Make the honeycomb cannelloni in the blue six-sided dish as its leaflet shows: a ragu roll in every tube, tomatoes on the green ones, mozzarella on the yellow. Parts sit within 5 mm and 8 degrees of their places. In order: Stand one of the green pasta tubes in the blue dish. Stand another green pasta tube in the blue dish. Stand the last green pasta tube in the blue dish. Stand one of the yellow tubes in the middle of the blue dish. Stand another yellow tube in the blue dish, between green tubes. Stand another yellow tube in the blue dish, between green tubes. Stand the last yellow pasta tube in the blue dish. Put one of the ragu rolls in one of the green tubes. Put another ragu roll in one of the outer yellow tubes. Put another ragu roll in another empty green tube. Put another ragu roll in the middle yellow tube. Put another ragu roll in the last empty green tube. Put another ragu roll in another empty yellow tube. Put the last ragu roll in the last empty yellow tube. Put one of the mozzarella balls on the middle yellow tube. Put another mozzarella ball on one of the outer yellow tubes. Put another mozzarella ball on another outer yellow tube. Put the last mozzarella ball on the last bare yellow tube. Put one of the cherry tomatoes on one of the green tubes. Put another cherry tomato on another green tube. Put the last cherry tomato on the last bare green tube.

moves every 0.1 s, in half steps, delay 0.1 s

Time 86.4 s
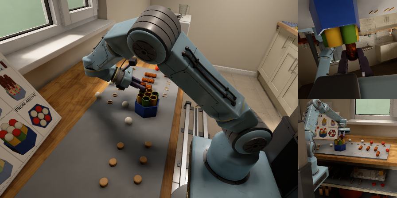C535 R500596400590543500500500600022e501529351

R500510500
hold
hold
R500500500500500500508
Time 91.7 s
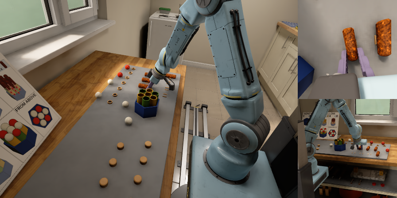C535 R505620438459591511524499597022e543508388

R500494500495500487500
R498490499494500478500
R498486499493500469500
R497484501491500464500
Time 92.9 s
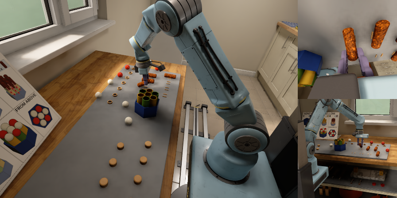C535 R503612439527596494524499597022e513523377

R488492502489500463500e452554506
R488492504492500462500
R487492501491500464500
R488494504491500464500
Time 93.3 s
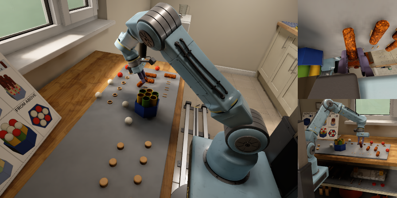C535 R500610439552584488524499597022e503534379

R488496504491500464500
R491476496492498471500
R497436486495498481500
R504420463496494488500
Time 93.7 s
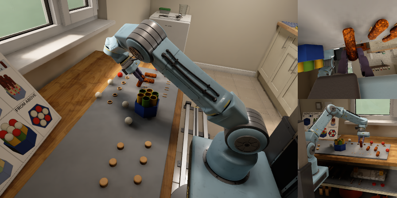C535 R498605439571569484523499597022e499540380

R512432434497490486500
R516448414499488482500e508454417
R517462405497486481500
R518468399496484479500
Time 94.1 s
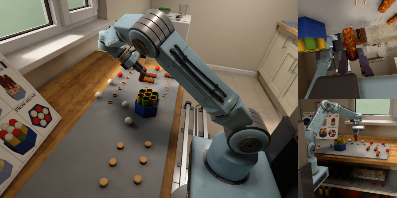C535 R500591424579560489515498599022e502530364

R518468397498484480500
R516470403498486480500
R516474414497488481500
R512486434497490486500
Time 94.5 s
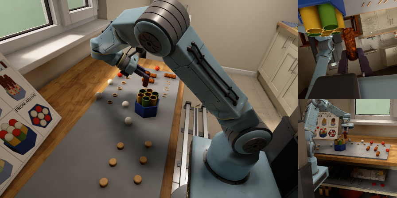C535 R504584403588547497504499600022e507522348

R508504460499494493500
R502514479498498495500
R501510492499500497500
hold
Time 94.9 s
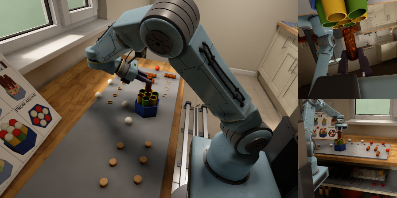C535 R505585395591542500500500600022e508522344

hold
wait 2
R500506500
R500512500
R502516501e489512495
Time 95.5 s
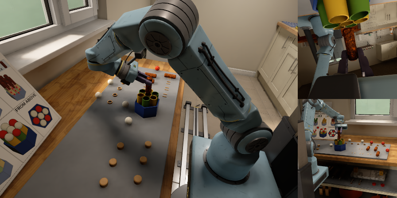C535 R505586395591542500500499600022e507522344

R501520503
R500530500
R500534500
R500526500
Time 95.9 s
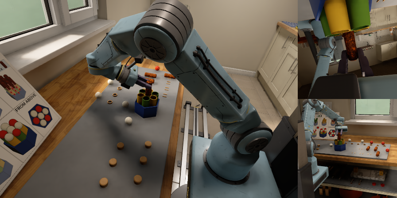C535 R506591395591542500500500600022e504525344

R500516500
R500518500
R500522500
R500516500
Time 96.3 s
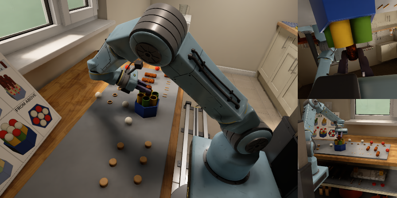C535 R506596395591542500500500600022e502528344

R500508500
hold
hold
hold
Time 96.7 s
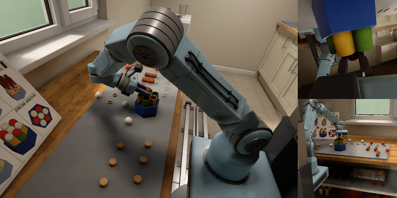C535 R506598395591542500500500600022e502528345

R500500500500500500508
hold
hold
hold
